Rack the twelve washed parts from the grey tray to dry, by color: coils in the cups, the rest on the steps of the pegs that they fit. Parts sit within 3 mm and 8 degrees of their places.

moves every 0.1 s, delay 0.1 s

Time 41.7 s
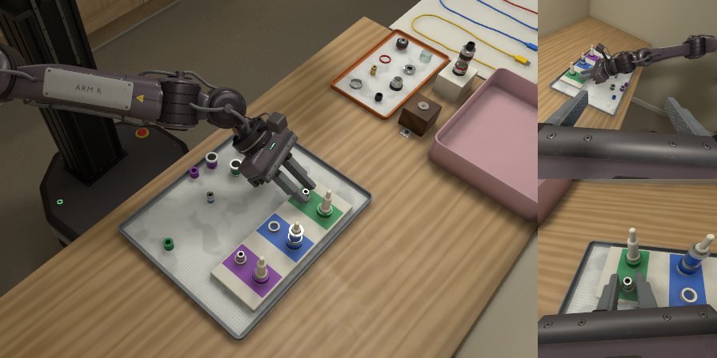C554 R524688378570562464454500411023e396635397 L519620455453545424412479542110e500595566

hold
hold
R498498499
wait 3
R493496503500500500514
R485492508500499500500
R474491514500498500500
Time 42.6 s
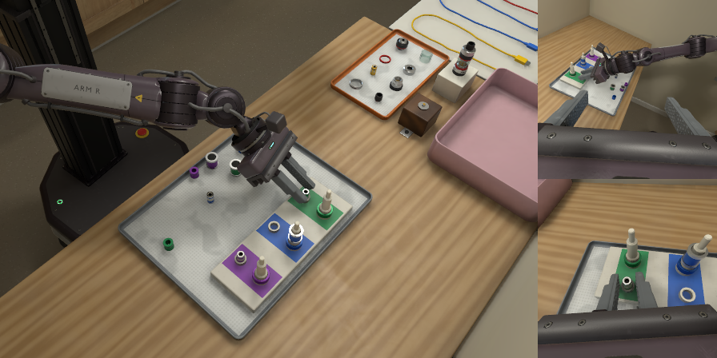C554 R523687379570562464454500411023e395636396 L519620455453545424412479542110e500595566

R465491519500496500500
R459494522500495501500e463505493
R458497523501495501500
R460500523501496501500
R464503521500496501500
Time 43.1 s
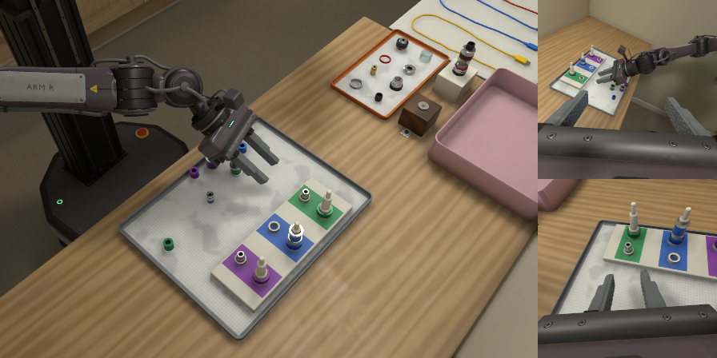C554 R504684389571563469460500408037e376637391 L519620455453545424412479542110e500594566

R473505516500497500500
R483505509
R492503504500499500500
hold
R499500500
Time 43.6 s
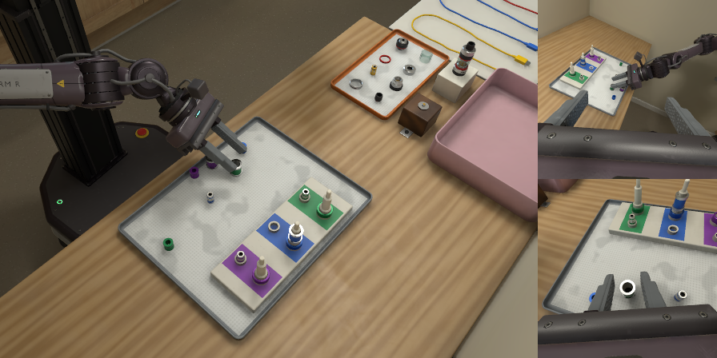C554 R492686396572563472464500407037e365636388 L519620455453545424412479542110e500594566

hold
R498501500
R498508500
R499515500
R499517501
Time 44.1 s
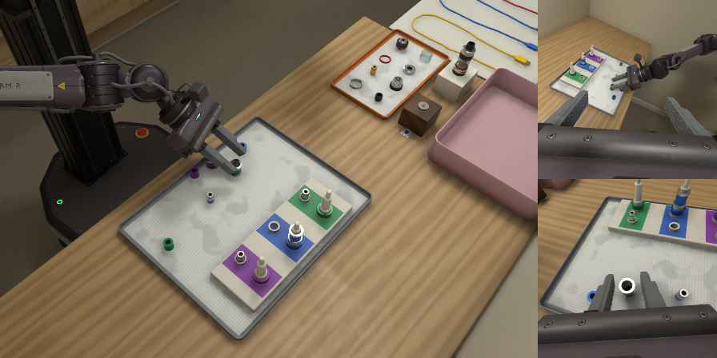C554 R492689395572564472465500406037e365636389 L519620455453545424412479542110e500594566

R499515501
R498509500
hold
hold
R499499500500500500483
hold
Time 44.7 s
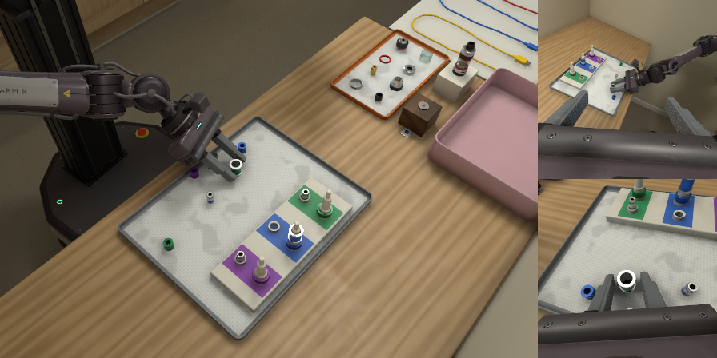C554 R492694396572564473465500406037e366637390 L519620455453545424412479542110e500594566

hold
hold
hold
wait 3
R502490498
R507481495
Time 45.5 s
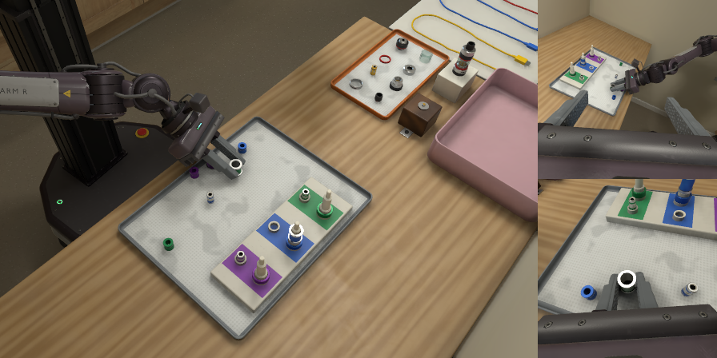C554 R492694396572564473465500406023e366637390 L519620455453545424412479542110e500594566

R517474488500501500500
R528472481500502500500
R536472477500502500500
R539475474500502500500e538499505
R540477473500502500500
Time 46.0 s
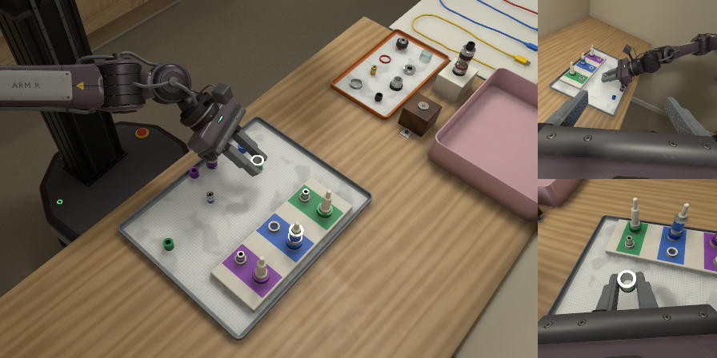C554 R504681388572563471463499407023e376636389 L519620455453545424412479542110e500594566

R540479473500502500500
R539481474500503499500
R536485476
R527491481500501500500
R517497487
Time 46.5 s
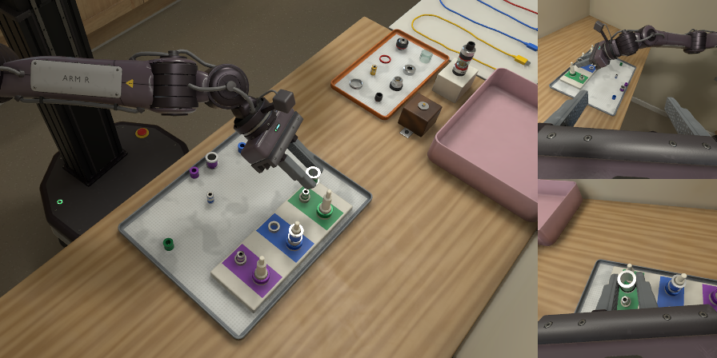C554 R527671374570563468459500409023e398630393 L519620455453545424412479542110e500595566

R507499493
hold
hold
hold
R499508500
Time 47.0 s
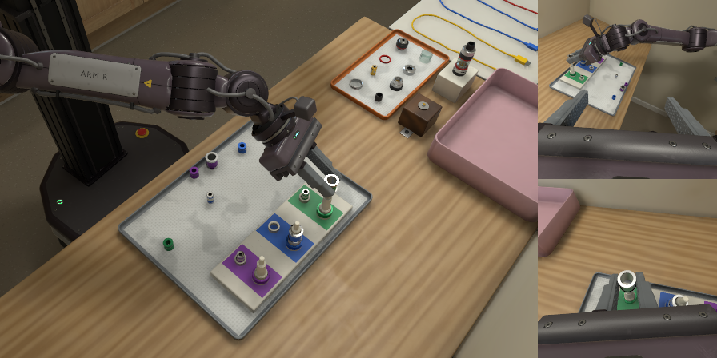C554 R532670371570564468458500409023e404628394 L519620455453545424412479542110e500595566

R499515500
R499516500
R498513500
R497513500
R497515500
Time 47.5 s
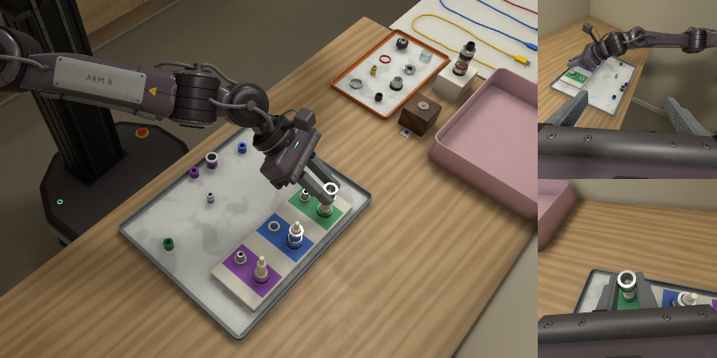C554 R533677371570564468458500409023e405628396 L519620455453545424412479542110e500595566

R499515500
R499512500
R498508500
R498504500500500500511
R498501500
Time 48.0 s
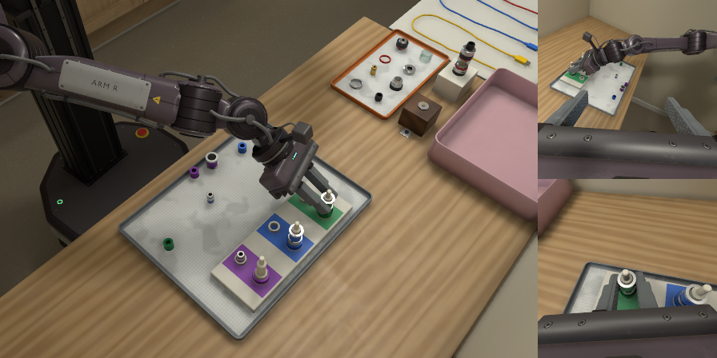C554 R533684371570564468458500409023e406629398 L519620455453545424412479542110e500595566

hold
hold
hold
hold
hold
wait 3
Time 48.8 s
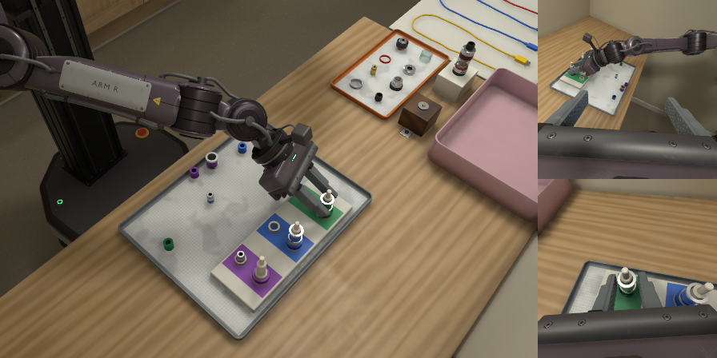C554 R533685371570564468458500409034e406630398 L519620455453545424412479542110e500595566

hold
hold
hold
R492492504
R485484508e484507495
R478474512500499500500
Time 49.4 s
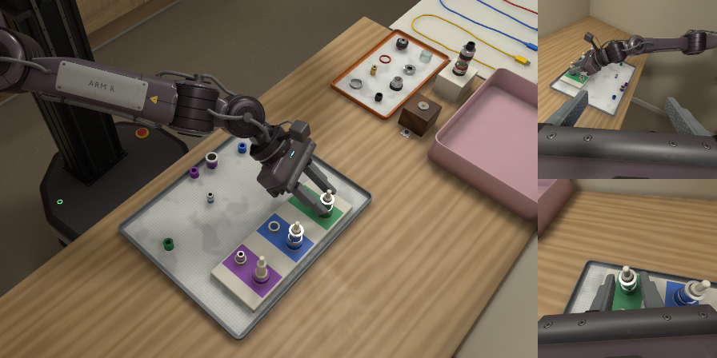C554 R531683372570564468458500409034e404630397 L519620455453545424412479542110e500595566

R474466517500497500496
R473461522500496500500
R474463527500496500500
R471473533500496500500
R467485539500496500500
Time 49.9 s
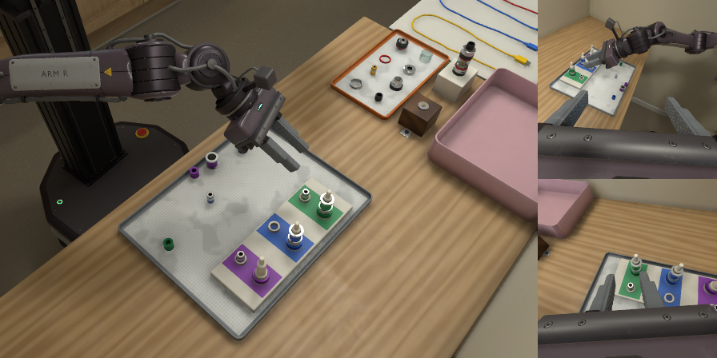C554 R517665383572563472464500407032e390633391 L519620455453545424412479542110e500595566

R465496541500496500500e474510502
R466505541501496500500
R469519537501496500500
R473531531500496500500
R481540522500496500500
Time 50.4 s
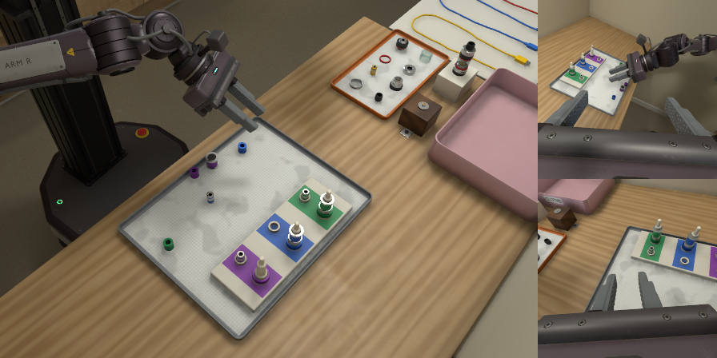C554 R499668404574564477471500404030e374637390 L519620456453545424412479542110e500594566

R488543514500497500500
R493535507
R496523503
R498511501
hold
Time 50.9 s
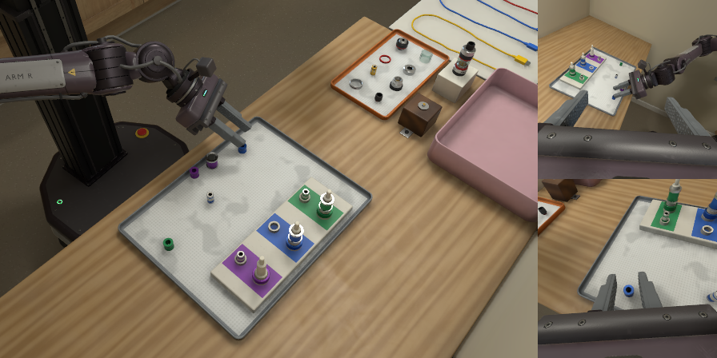C554 R495686409574564480474500403030e369637390 L519620455453545424412479542110e500595566

hold
hold
R499508500
R499516500
R499517500
R498515500
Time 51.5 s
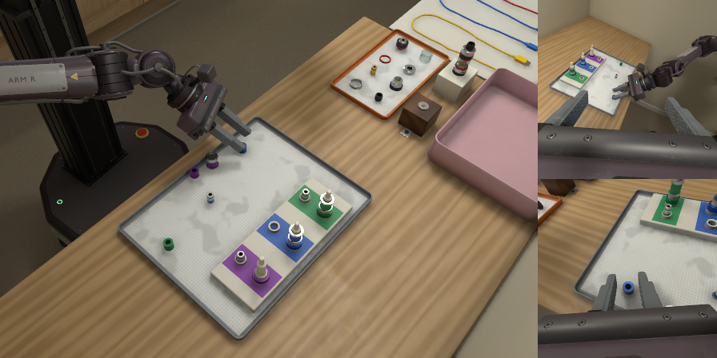C554 R495690409574564480474500403030e369638390 L519620455453545424412479542110e500595566

R498509500
hold
hold
R499499500500499500483
hold
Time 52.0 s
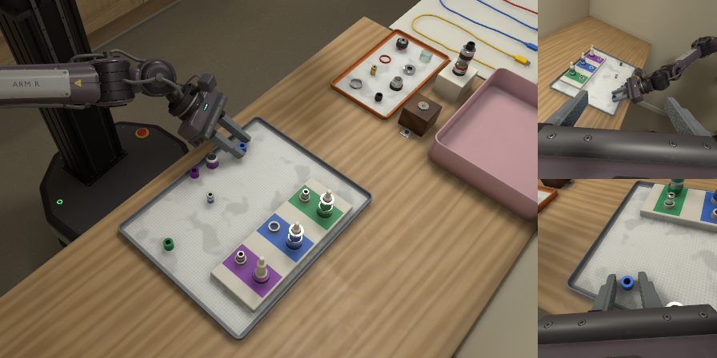C554 R494694409574564480474500403030e370639391 L519620455453545424412479542110e500595566

hold
hold
hold
hold
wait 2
R501493495500501500500
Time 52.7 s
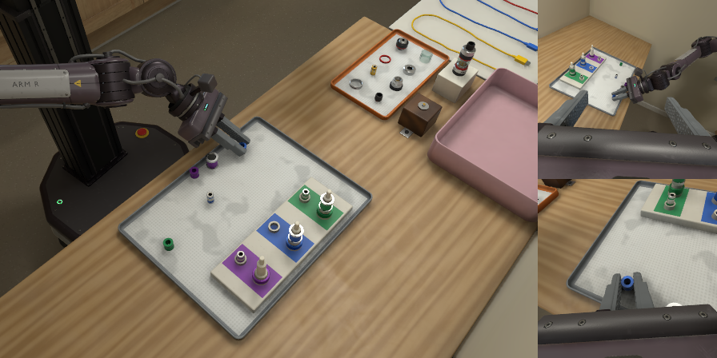C554 R494694409575564480475500403017e370638391 L519620455453545424412479542110e500595566

R504486487
R509480475500502500500e504498498
R513478464501504500500
R516478458501506500500
R517478456500506499500
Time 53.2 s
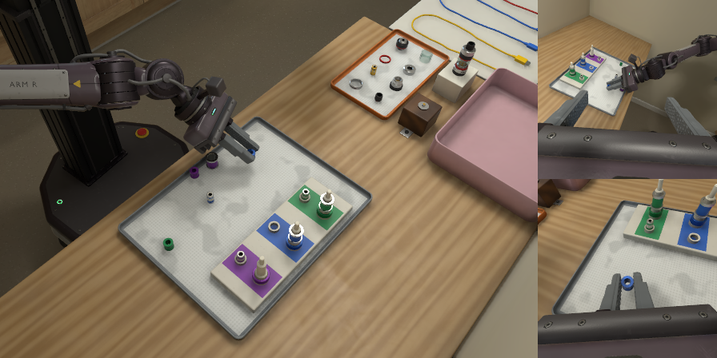C554 R500685397573564477470500405017e371637390 L519620455453545424412479542110e500595566

R517480455499505500500
R517480454500505500500
R517480454500506500500
R516481454500506500500
R516483457500505500500
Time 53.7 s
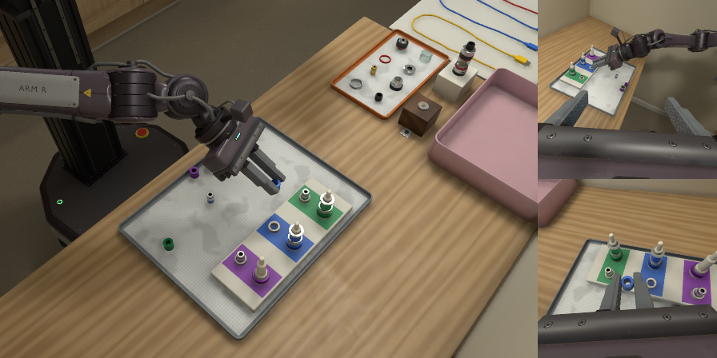C554 R511675372570564469460500408017e381633387 L519620455453545424412479542110e500595566

R515487460500505500500
R511493469
R507496480
R502498490
hold
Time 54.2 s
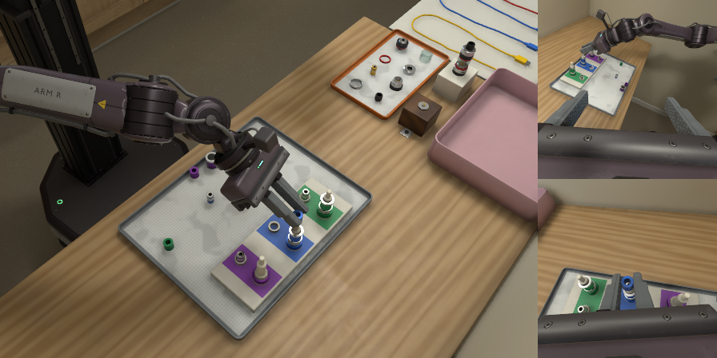C554 R519670355569564466455500411017e392627387 L519620455453545424412479542110e500595566

hold
hold
hold
hold
R499502500
R499504500
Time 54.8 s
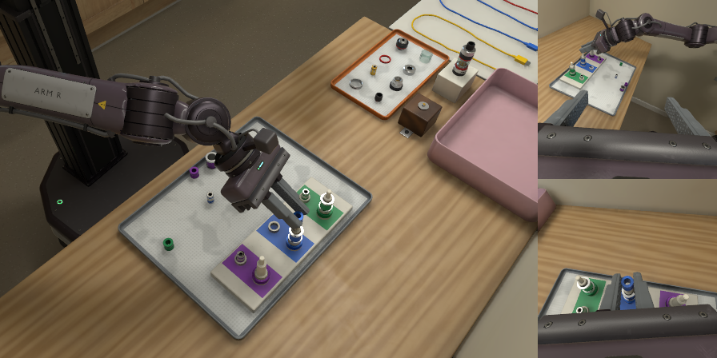C554 R518671355569564465455500411017e392627387 L519620455453545424412479542110e500595566

R499505500
R499507500
R499509500
R498513500500500500500
R499508500
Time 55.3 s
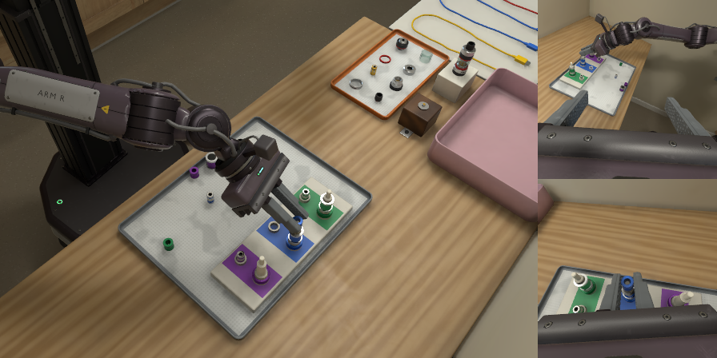C554 R519675355569564466455500411017e393628387 L519620456453545424412479542110e500595566

R499504500500500500511
hold
hold
hold
hold
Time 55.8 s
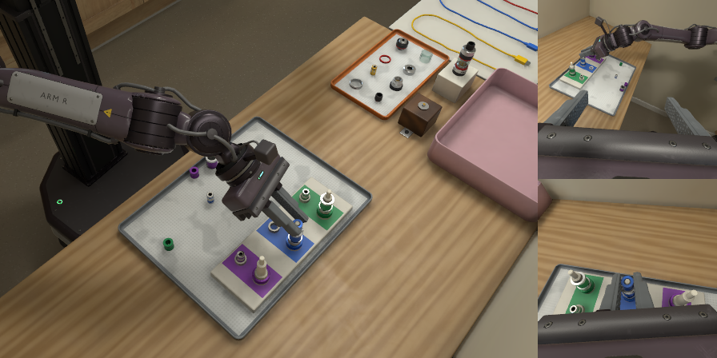C554 R519677355569564465455500411017e393628388 L519620456453545424412479542110e500595566

hold
hold
hold
hold
hold
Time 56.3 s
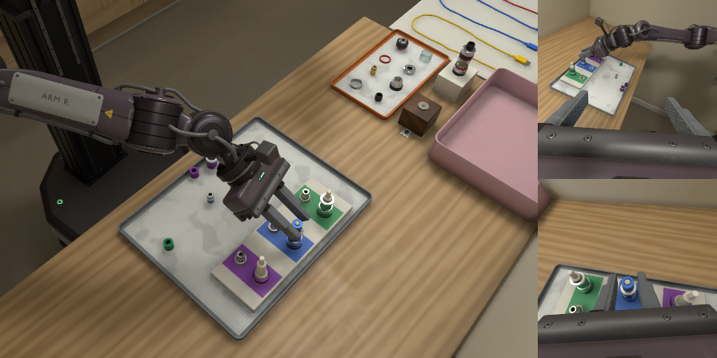C554 R519677355569564465455500411028e393628388 L519620455453545424412479542110e500595566

hold
hold
R492493503500500499503
R483487507500501499500e485505498
R470481508500503500500
R460479508500505500500
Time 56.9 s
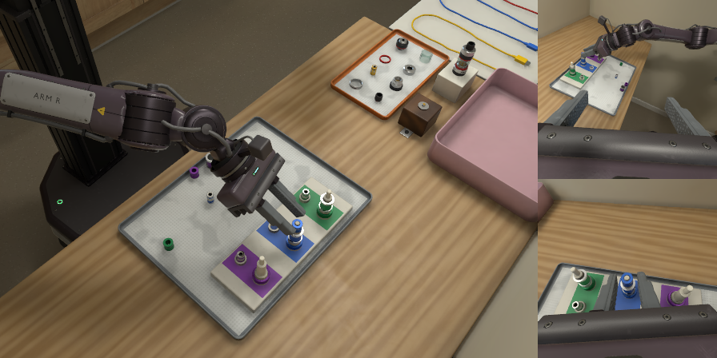C554 R516674356569563465455500411028e389629387 L519620455453545424412479542110e500594566

R452485503500506500500
R447494499500507500500
R445499496500507500500
R445502496500507500500
R447509496500508500500
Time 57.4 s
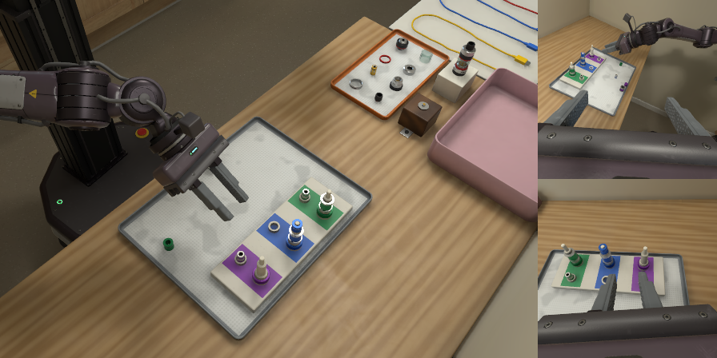C554 R490668357564563457445500417031e365629383 L519620455453545424412479542110e500594566

R451519496500507500500
R460529497500507500500
R470535498500506500500
R482531499500504500500
R490521499500503500500
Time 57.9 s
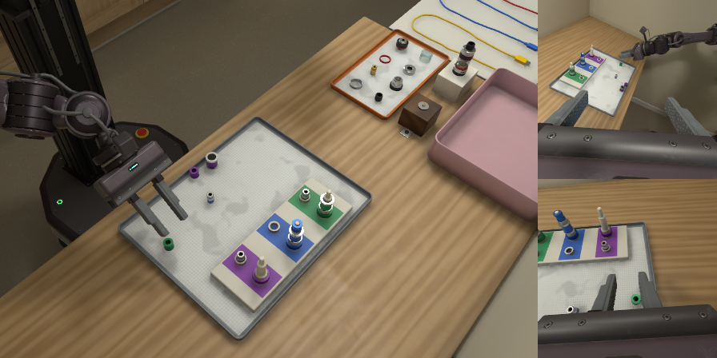C554 R467680354558563450435500424031e346624382 L519620455453545424412479542110e500594566

R495510500
hold
hold
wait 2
R500500501
hold
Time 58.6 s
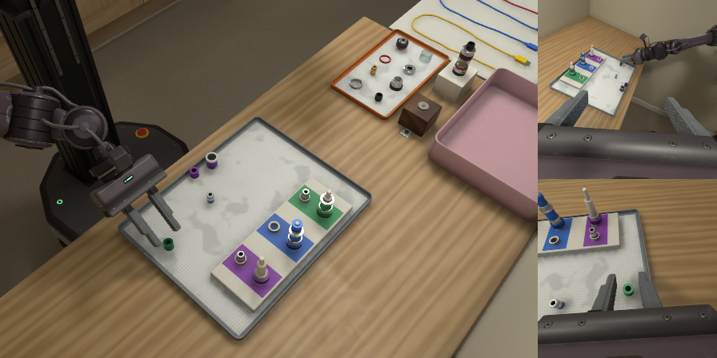C554 R464686354557564448433500426031e346625383 L519620455453545424412479542110e500594566

R500499501
hold
hold
hold
R499508500
R499516500
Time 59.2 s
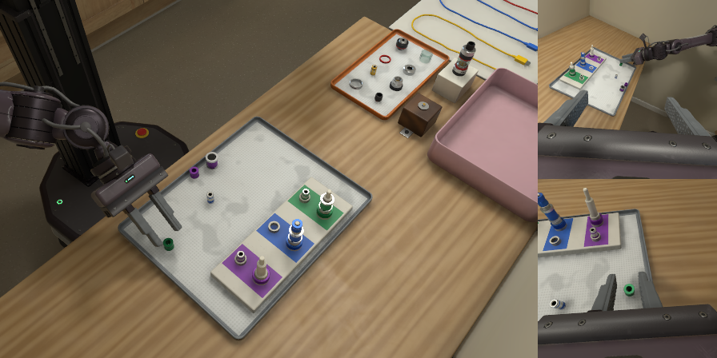C554 R464686354557563448433500426031e346625383 L519620455453545424412479542110e500594566

R499518501
R499515501
R498508500
hold
R499500501
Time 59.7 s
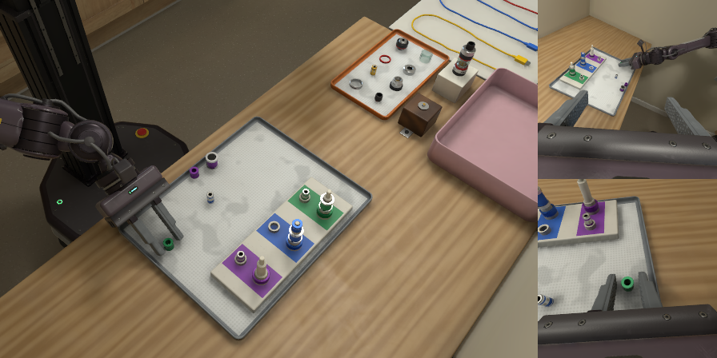C554 R464694354557564448433500426031e347628385 L519620455453545424412479542110e500594566

R499500501500500500483
hold
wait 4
R499499500500500500496
hold
hold
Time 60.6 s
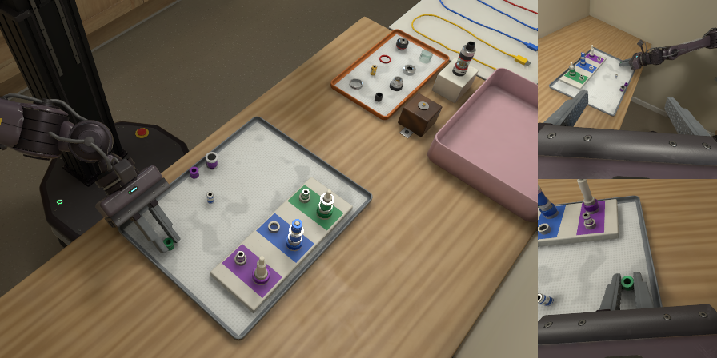C554 R464694354557564448433500426017e347628385 L519620455453545424412479542110e500594566

R505493502e504505502
R513487504500499500500
R525483507500498500500
R537481508500497500500
R543481510500496500500
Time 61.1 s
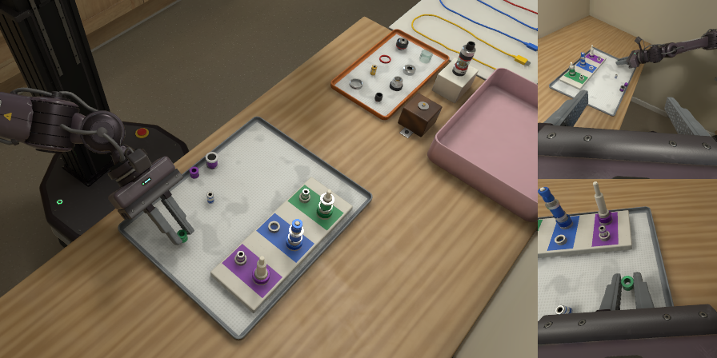C554 R473689356558564449434500425017e351630385 L519620455453545424412479542110e500595566

R546481511500495500500
R547481511500495500500
R547481511500495499500
R547482511500495499500
R547484511500495500500
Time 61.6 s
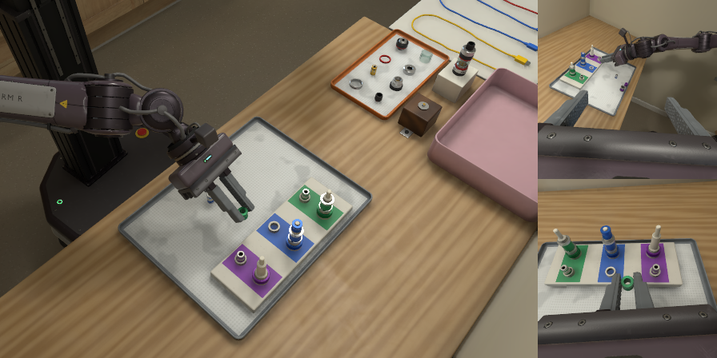C554 R499679362563564455441500419017e372634387 L519620455453545424412479542110e500594566

R547484511500495500500
R546485511500495500500
R544486511500496500500
R541489510500497499500
R531493507500498499500e533492515
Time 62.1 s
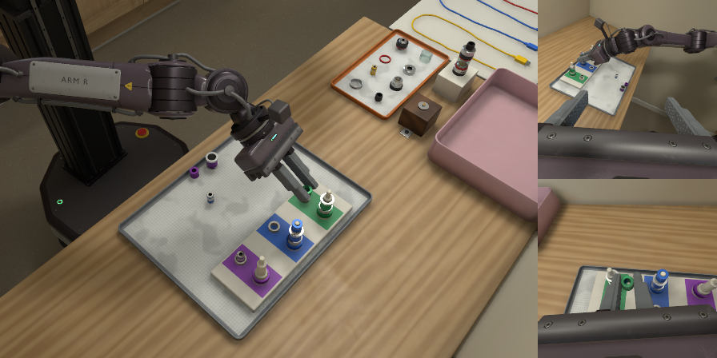C554 R525671369566564460448500414017e396631392 L519620455453545424412479542110e500594566

R518498504
R507499502
hold
hold
hold
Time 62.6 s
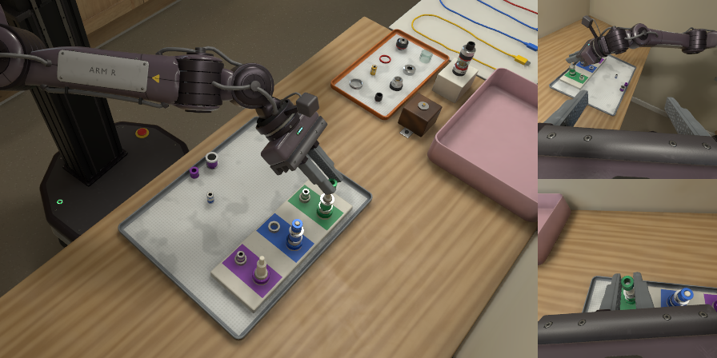C554 R533670371567564461449500414017e406629397 L519620455453545424412479542110e500594566

hold
hold
R498500500
hold
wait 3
R498501500
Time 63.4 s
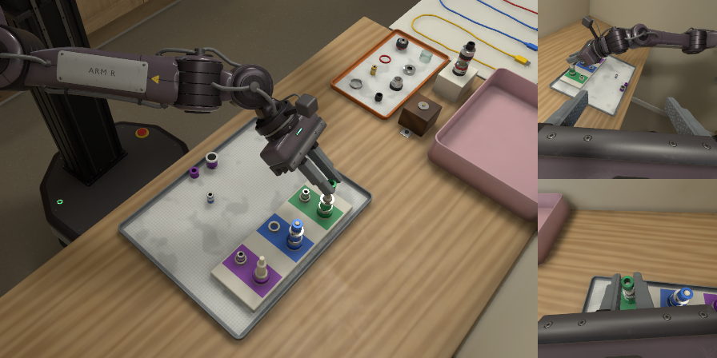C554 R533671371567564461449500414017e406629397 L519620455453545424412479542110e500594566

R498504499
R498506500
R498507500
R499508500
R499509500
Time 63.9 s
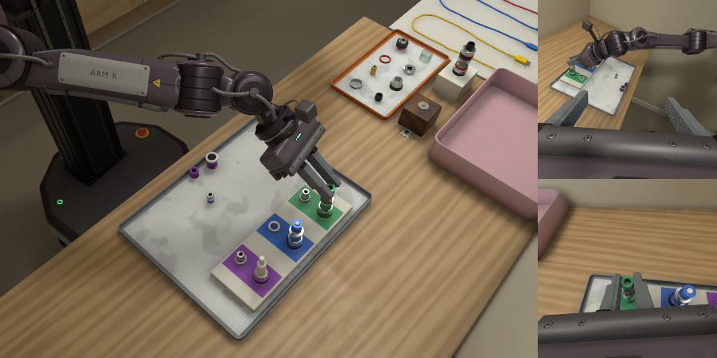C554 R533674371567564461449500414017e406629397 L519620455453545424412479542110e500594566

R498507500
R498504500500500500511
hold
hold
hold
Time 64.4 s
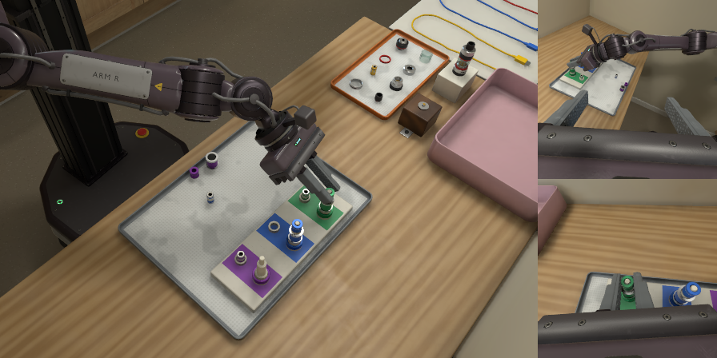C554 R533677371567563461449500414017e406629398 L519620456453545424412479542110e500594566

hold
R499499500
hold
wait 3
R492495503
R485491506
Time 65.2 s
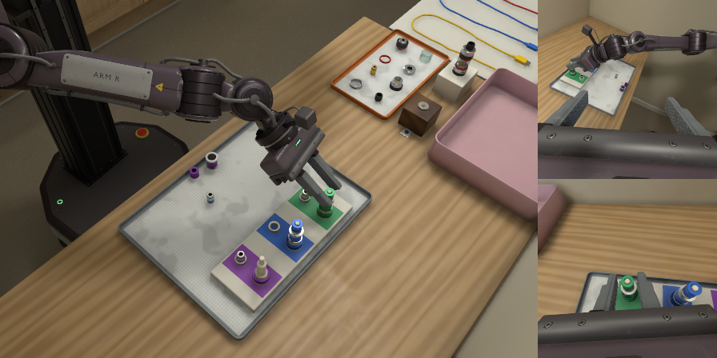C554 R533677371567564461449500414028e406629398 L519620455453545424412479542110e500594566

R474491508
R464492510
R457498510500499500500
R455503508
R454508506
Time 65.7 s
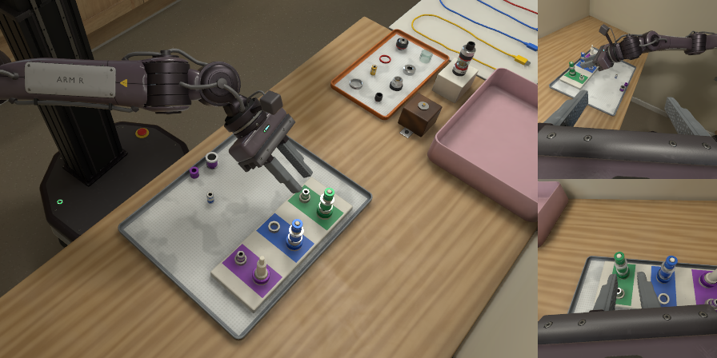C554 R518674375567564461450500414028e390634392 L519620455453545424412479542110e500594566

R454512505e459505495
R455514505
R456514504
R458514504
R463514503500499500500
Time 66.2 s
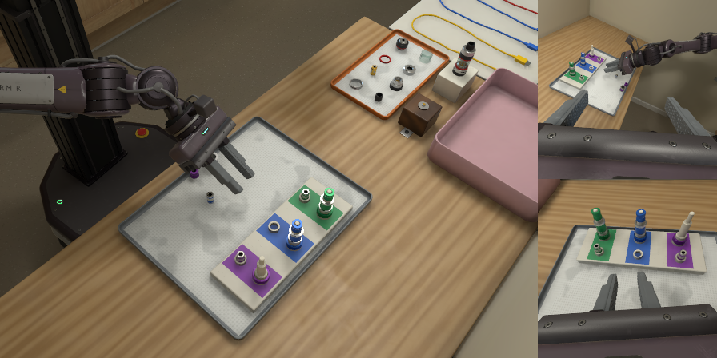C554 R493680377567564462450500413028e367635387 L519620455453545424412479542110e500594566

R474512502
R484510501
R493505501
hold
hold
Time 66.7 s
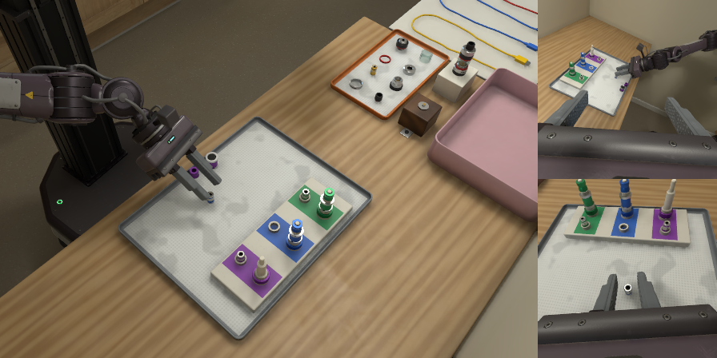C554 R481686378567564462451500413028e356632386 L519620455453545424412479542110e500594566

R498500500
R498500500
R498505500
R499511501
R499513501
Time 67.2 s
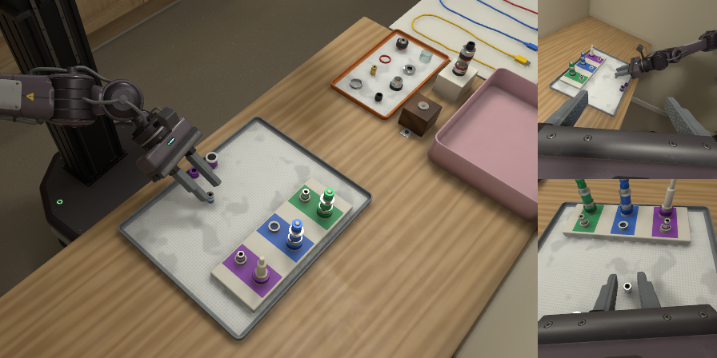C554 R481688378567564462451500413028e356632386 L519620455453545424412479542110e500594566

R499511500
R499506500
hold
hold
R499499500500500500482
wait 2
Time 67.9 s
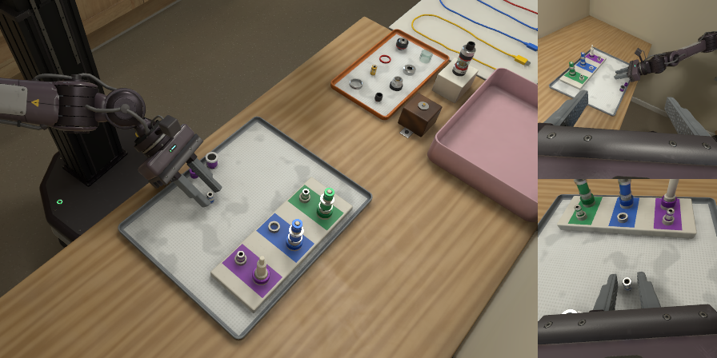C554 R481692378567564462451500413028e357633387 L519620455453545424412479542110e500594566

hold
hold
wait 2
R498499500500500500497
hold
hold
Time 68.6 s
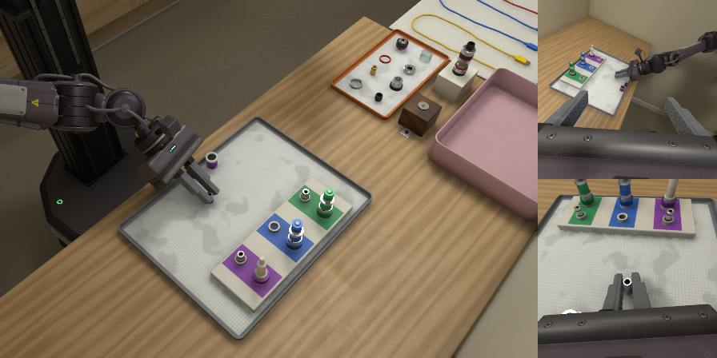C554 R481692378567564462451500413012e357633387 L519620455453545424412479542110e500594566

hold
R503494498
R509489495
R519487489
R529488483
R536489479
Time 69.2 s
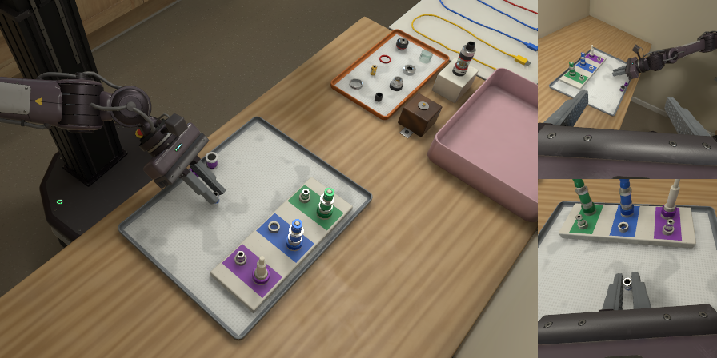C554 R485688376567564462451500413012e360633386 L519620455453545424412479542110e500594566

R537491478
R535493479
R531495482e536501506
R523497487
R514498491
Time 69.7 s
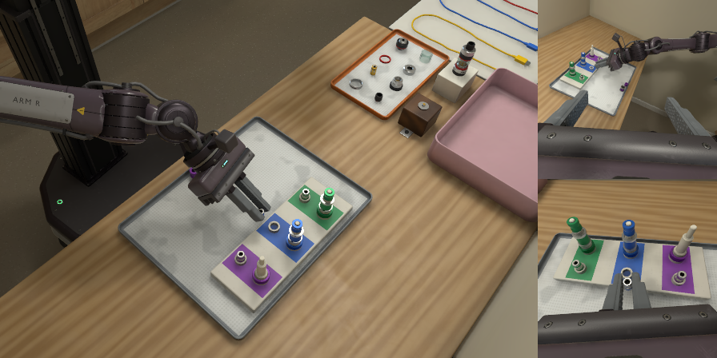C554 R506685365567564462451500413012e379634388 L519620455453545424412479542110e500594566

R506499495
hold
hold
hold
R499501500
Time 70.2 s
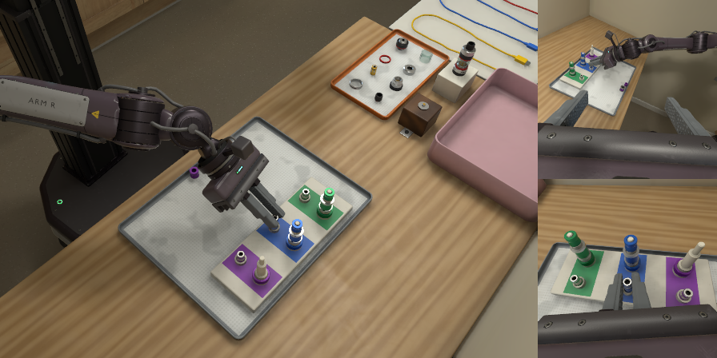C554 R510685362567564462451500413012e384634389 L519620455453545424412479542110e500594566

R499503500
R499505500
R498507500
R498506500
R498505500500500500511
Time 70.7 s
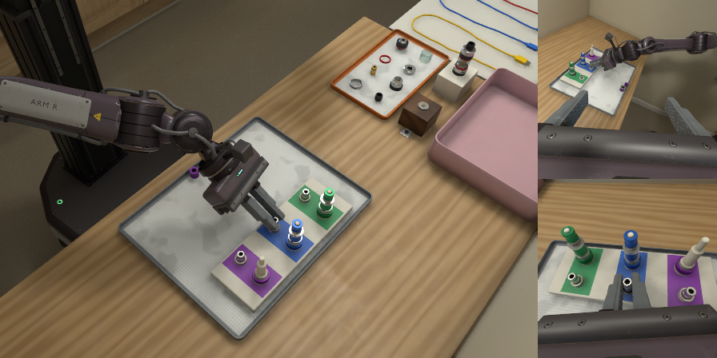C554 R510687362567564462451500413012e384634390 L519620456453545424412479542110e500594566

hold
R499500500
hold
hold
hold
